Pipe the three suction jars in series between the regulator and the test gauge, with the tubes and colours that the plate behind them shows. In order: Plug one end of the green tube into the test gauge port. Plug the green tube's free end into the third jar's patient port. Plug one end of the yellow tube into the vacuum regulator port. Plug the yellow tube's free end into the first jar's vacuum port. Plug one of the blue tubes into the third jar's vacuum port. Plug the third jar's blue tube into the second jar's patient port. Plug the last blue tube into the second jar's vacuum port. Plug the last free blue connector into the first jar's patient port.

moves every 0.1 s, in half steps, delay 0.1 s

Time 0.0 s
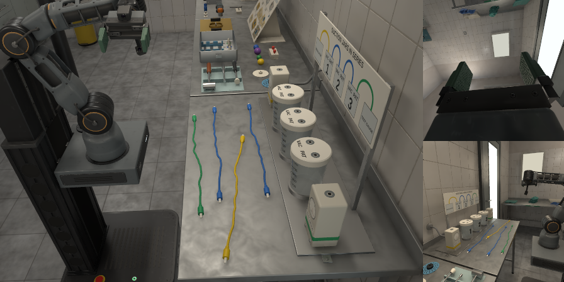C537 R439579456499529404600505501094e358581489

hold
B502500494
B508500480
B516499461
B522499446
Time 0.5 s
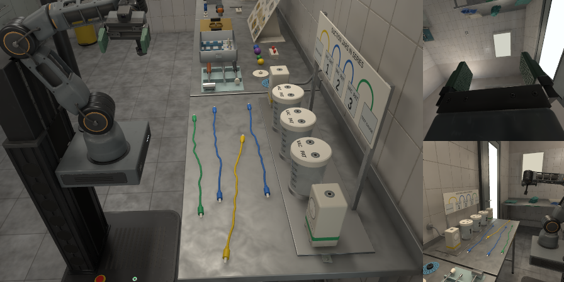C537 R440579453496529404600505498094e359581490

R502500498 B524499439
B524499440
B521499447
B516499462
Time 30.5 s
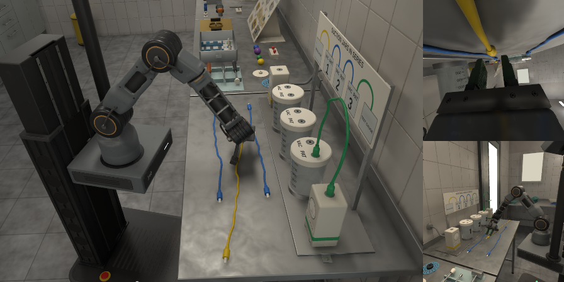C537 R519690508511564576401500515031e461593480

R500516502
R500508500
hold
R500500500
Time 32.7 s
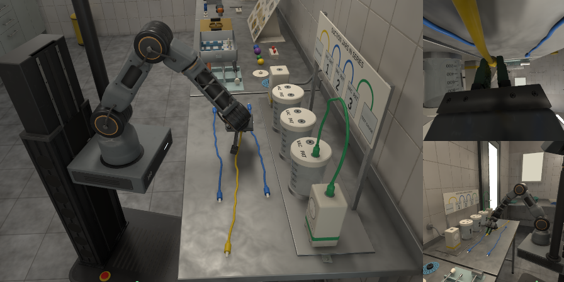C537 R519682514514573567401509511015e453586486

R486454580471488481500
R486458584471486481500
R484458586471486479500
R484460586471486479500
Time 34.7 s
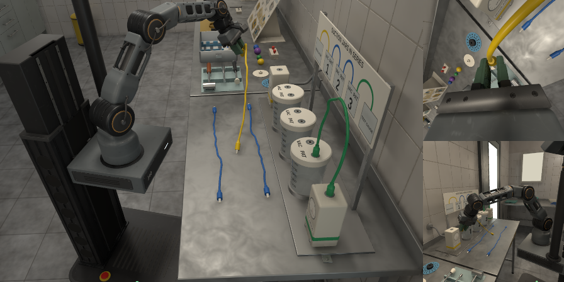C537 R527641587551586498448529420015e443591527

R585500456472474489500
R585504456474474489500
R585506460474474491500
R577508466476476493500
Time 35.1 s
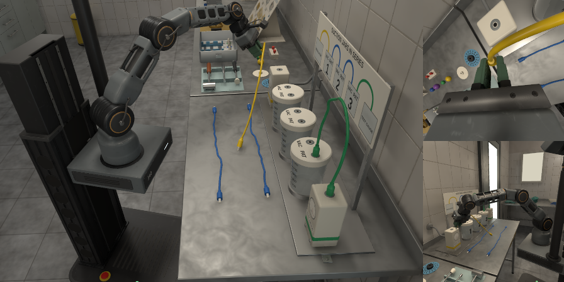C537 R545641578558581492466515407015e452597527

R565510474480480493500
R546508483484486494500
R530506493490490496500
R514502496
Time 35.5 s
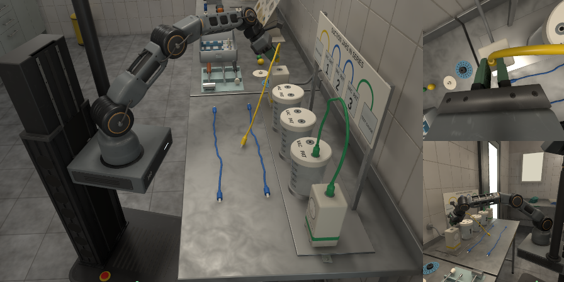C537 R559643572563577489481502402015e459604528

hold
hold
R500500500
R500500500498500500500
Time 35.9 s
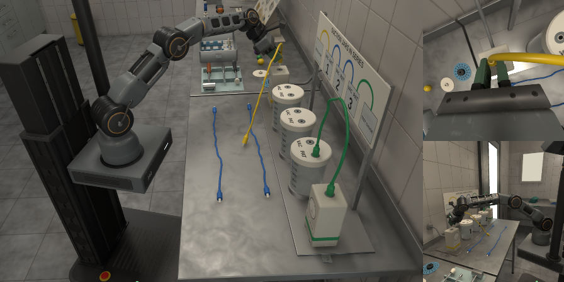C537 R561643572564576489483500401015e460605528

R500506498
R500512498
R502516496
R500518498
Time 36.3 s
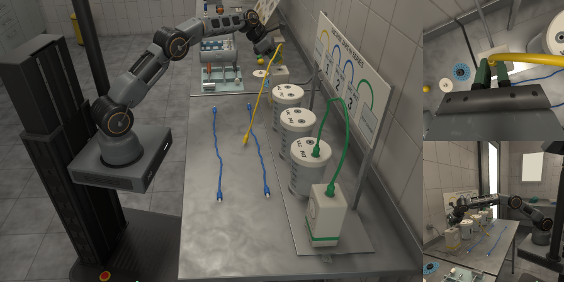C537 R561645571564576489483499401015e461605528

R500520500
R500520500
R500516500
hold
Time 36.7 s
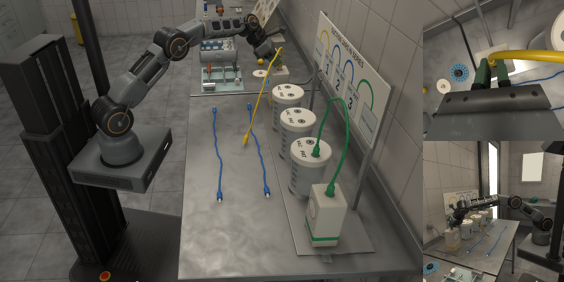C537 R561649571564576489483499401015e461606528

R500508500
hold
hold
R500518500500500504500
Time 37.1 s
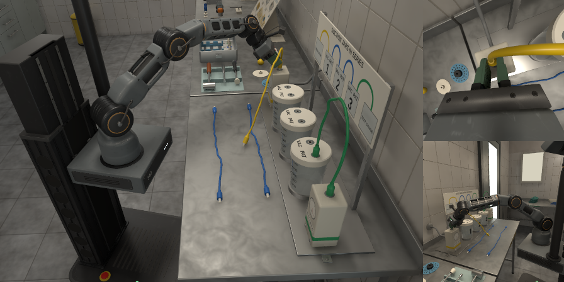C537 R561649571564576489483500401015e461605528

R500530500500498504500
R500534500500488506500
R500540498500478508500
R500540498500468510500
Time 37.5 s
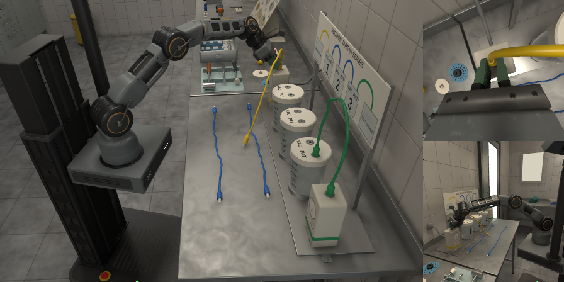C537 R561651571565576493489500401015e460604526

R500536496498466508500
R502540496496466510500
R502542496496474510500
R500546498496498510500
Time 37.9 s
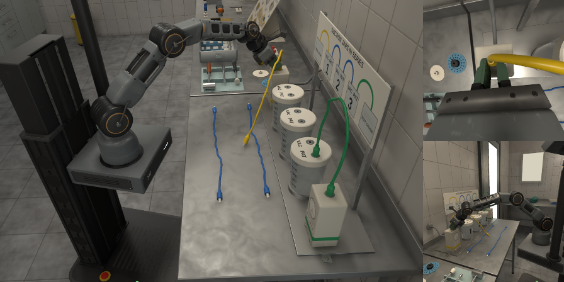C537 R561652571564576509513501401016e459600522

R500548500496522510500
R500550502498536512500
R500548502498536512500
R500534502500524508500
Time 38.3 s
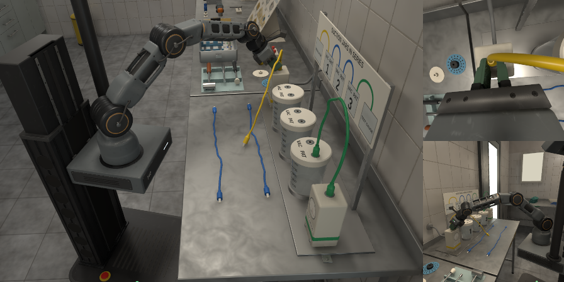C537 R561652571565576498498500400016e460603526

R502518500500512504500
R502506500500504502500
R502496500500502500500
R502494500
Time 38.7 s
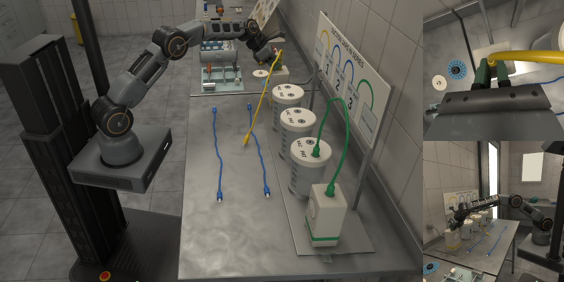C537 R561652571564577494490500400015e460604527

R502494500500500500513
hold
R502492500
hold
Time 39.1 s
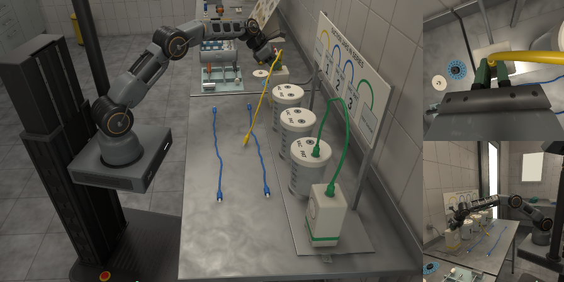C537 R561651571564577493490500400023e460604527

hold
hold
R488496500500500500514
R474492499498498502500
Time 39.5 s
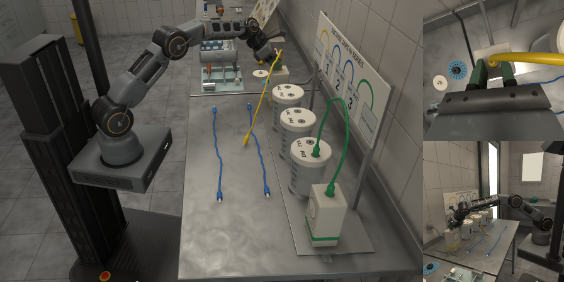C537 R561651571564577493490500400033e460604527

R456490493496498504500
R442496484492502506500
R431504466490508508500
R429512448486514510500
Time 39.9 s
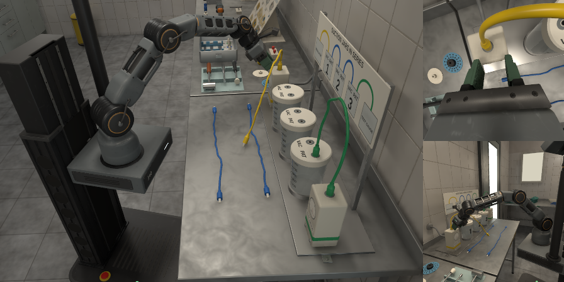C537 R551650569562578490490495401042e455597525

R436524428484518512500
R442536418482522510500
R448542411482524508500
R451542409480524507500
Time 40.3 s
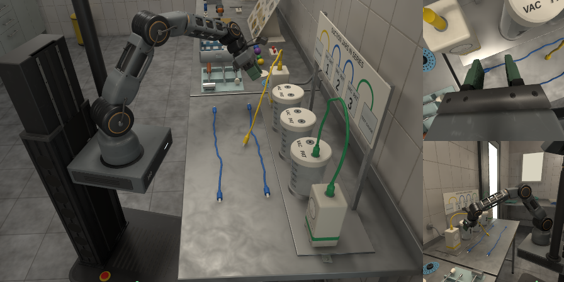C537 R537655554554580473477483404042e447589520

R451542409480524507500
R452544409480524507500
R452544409480522507500
R452546411480520509500
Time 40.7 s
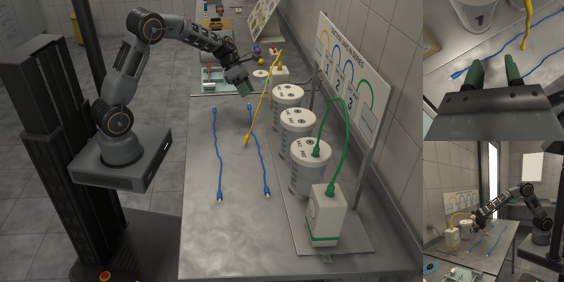C537 R526664535543577453463468413042e444586516

R454548415482516511500
R458554421484514516500
R464554433488512518500
R471550449490508516500
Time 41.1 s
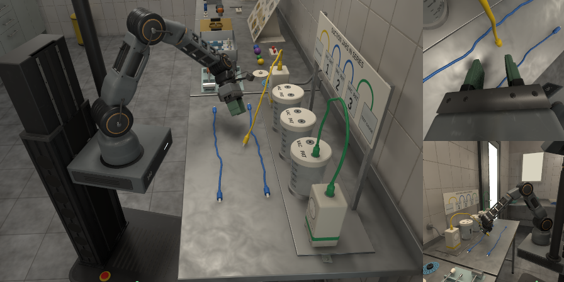C537 R516675517530574440458454422042e445585513

R481540469492504512500
R490528484496504508500
R496514494498502504500
hold
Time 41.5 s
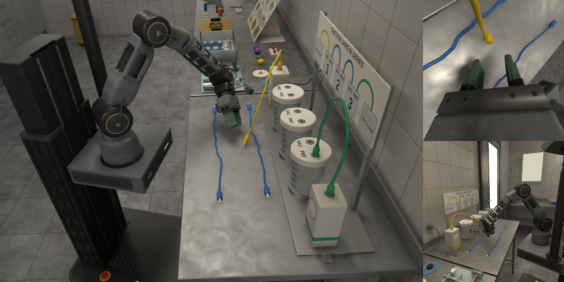C537 R513683511522573435459447426042e449587514

hold
R500500500
R502502498500500500489
R510508490
R518514483498498502500
